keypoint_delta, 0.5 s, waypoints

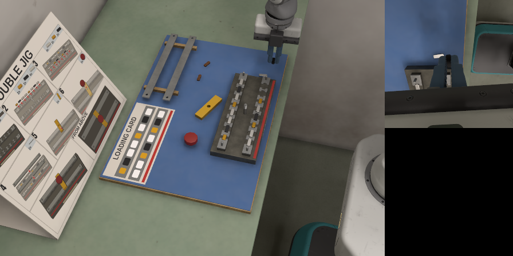R 184 918 982, 0 100 1, 98 1 -20, 7. Camera 991, -2 77 63, 100 3 0

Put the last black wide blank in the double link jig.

R466502411509499498495499498
